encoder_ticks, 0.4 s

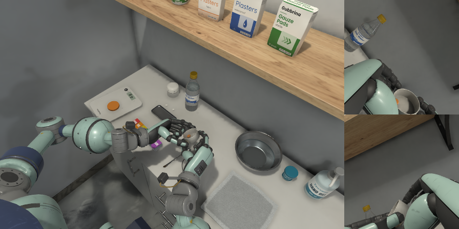R joints 31 14 -46 126 -13 -58 96, 541 59 1030, 51 79 -34, 84 -36 41, 28, tips 20 18 125, 15 77 125, 6 46 63, -10 44 56. L joints 42 51 -51 134 9 -49 153, 538 76 1036, 43 -90 -6, -88 -43 21, 46, tips 15 -5 125, 15 -89 126, 6 -43 74, -10 -40 66. Torso joints 348. Camera 226 -186 1647, 43 46 -78, 71 -70 -2
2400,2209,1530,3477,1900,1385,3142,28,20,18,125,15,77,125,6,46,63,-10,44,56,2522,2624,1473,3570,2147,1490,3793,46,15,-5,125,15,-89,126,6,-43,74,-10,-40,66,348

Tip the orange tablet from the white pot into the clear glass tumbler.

2400,2209,1530,3477,1900,1385,3143,14,17,42,119,17,55,120,6,46,62,-10,44,55,2523,2619,1471,3568,2145,1487,3793,46,15,-5,125,15,-89,125,6,-44,75,-10,-40,67,348
